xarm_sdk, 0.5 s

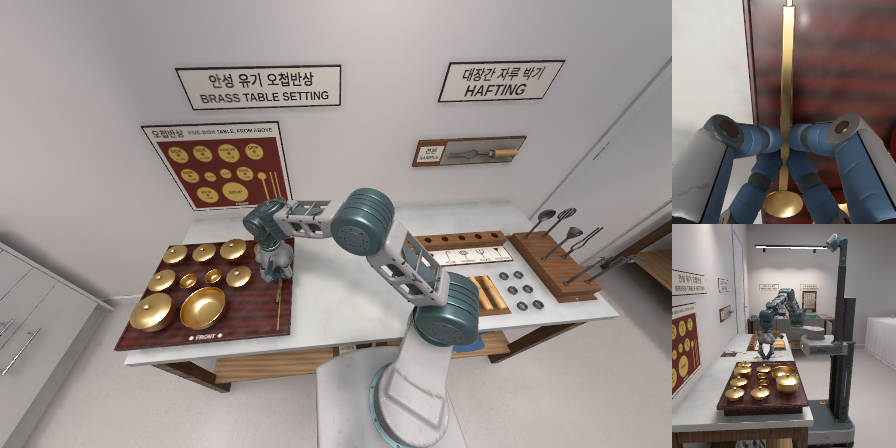R 446 304 114, 4 -1 -100, 71 70 2, 9, tips 0 -13 156, 15 0 156, 0 15 157, -14 0 156. Base. Camera 20 155 782, 69 -6 -72, -9 -100 0
arm.set_servo_cartesian([446.0, 304.2, 114.3, 178.8, 1.6, 134.3])
arm.set_gripper_position(46)
arm.move_thumb(0.0, -13.1, 155.8)
arm.move_index(15.3, 0.0, 156.0)
arm.move_middle(0.0, 14.6, 156.9)
arm.move_ring(-13.8, 0.0, 156.4)
base.move(0.0, 0.0, 0.0)

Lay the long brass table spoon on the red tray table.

arm.set_servo_cartesian([379.7, 378.5, 93.3, 178.8, 1.4, 134.4])
arm.set_gripper_position(0)
arm.move_thumb(0.0, 7.2, 142.9)
arm.move_index(-16.7, 1.0, 134.0)
arm.move_middle(0.0, -19.9, 131.4)
arm.move_ring(19.2, 1.0, 132.4)
